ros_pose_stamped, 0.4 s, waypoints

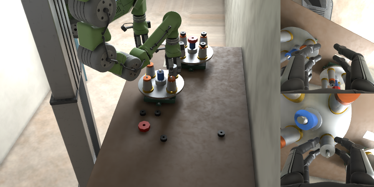R 368 90 105, 0 0 -100, -7 100 0, 36, tips 19 -26 146, 18 26 146, -18 26 147, -18 -25 147. L 233 196 178, 0 0 -100, -14 99 0, 33, tips 19 24 146, 18 -25 146, -18 -25 147, -18 24 146. Base. Camera 200 -1133 960, 0 78 -63, 99 -7 -8
right_pose: {position: {x: 0.3681, y: 0.0901, z: 0.1045}, orientation: {x: 0.033, y: -0.999, z: -0.002, w: 0.001}}
right_gripper: {position: 0.0361}
right_thumb: {thumb_x: 0.0189, thumb_y: -0.0258, thumb_z: 0.1465}
right_index: {index_x: 0.0184, index_y: 0.0264, index_z: 0.1464}
right_middle: {middle_x: -0.0184, middle_y: 0.0260, middle_z: 0.1467}
right_ring: {ring_x: -0.0184, ring_y: -0.0251, ring_z: 0.1466}
left_pose: {position: {x: 0.2330, y: 0.1957, z: 0.1777}, orientation: {x: 0.068, y: -0.998, z: -0.002, w: 0.001}}
left_gripper: {position: 0.0328}
left_thumb: {thumb_x: 0.0188, thumb_y: 0.0241, thumb_z: 0.1461}
left_index: {index_x: 0.0184, index_y: -0.0247, index_z: 0.1462}
left_middle: {middle_x: -0.0184, middle_y: -0.0245, middle_z: 0.1469}
left_ring: {ring_x: -0.0184, ring_y: 0.0243, ring_z: 0.1461}
base: {forward: 0.0000, left: 0.0000, turn_left: 0.000}

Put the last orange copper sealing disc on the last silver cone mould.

right_pose: {position: {x: 0.3701, y: 0.0770, z: 0.1578}, orientation: {x: 0.033, y: -0.999, z: -0.002, w: 0.001}}
right_gripper: {position: 0.0415}
right_thumb: {thumb_x: 0.0189, thumb_y: -0.0284, thumb_z: 0.1464}
right_index: {index_x: 0.0184, index_y: 0.0287, index_z: 0.1464}
right_middle: {middle_x: -0.0184, middle_y: 0.0297, middle_z: 0.1467}
right_ring: {ring_x: -0.0184, ring_y: -0.0291, ring_z: 0.1465}
left_pose: {position: {x: 0.2329, y: 0.1957, z: 0.1778}, orientation: {x: 0.068, y: -0.998, z: -0.002, w: 0.000}}
left_gripper: {position: 0.0326}
left_thumb: {thumb_x: 0.0188, thumb_y: 0.0237, thumb_z: 0.1460}
left_index: {index_x: 0.0184, index_y: -0.0248, index_z: 0.1461}
left_middle: {middle_x: -0.0184, middle_y: -0.0244, middle_z: 0.1470}
left_ring: {ring_x: -0.0184, ring_y: 0.0247, ring_z: 0.1461}
